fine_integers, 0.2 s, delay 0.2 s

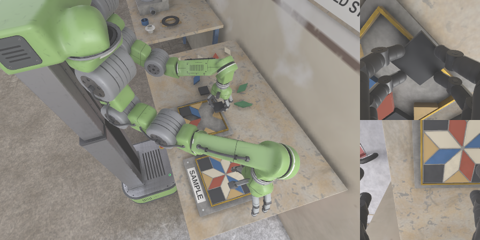R 401 -517 191, 0 0 -100, 0 100 0, 126, tips 18 -74 147, 18 74 147, -18 74 147, -18 -74 147. L 493 -80 73, 0 1 -100, 69 -73 -1, 33, tips 19 24 146, 18 -26 147, -18 -25 146, -18 26 147. Base. Camera 176 -620 867, 11 54 -83, 96 -29 -6
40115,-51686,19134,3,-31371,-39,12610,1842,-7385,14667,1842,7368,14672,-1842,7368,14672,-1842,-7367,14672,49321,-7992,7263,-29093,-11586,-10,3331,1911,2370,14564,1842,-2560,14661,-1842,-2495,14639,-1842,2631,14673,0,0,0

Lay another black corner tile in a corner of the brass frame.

40104,-51704,19124,3,-31371,-53,12610,1842,-7381,14669,1842,7362,14675,-1842,7362,14675,-1842,-7362,14675,46677,-16012,6648,-29111,-11817,13,1806,1883,1913,14423,1842,-1475,14318,-1842,-1432,14292,-1842,1433,14315,17,0,1
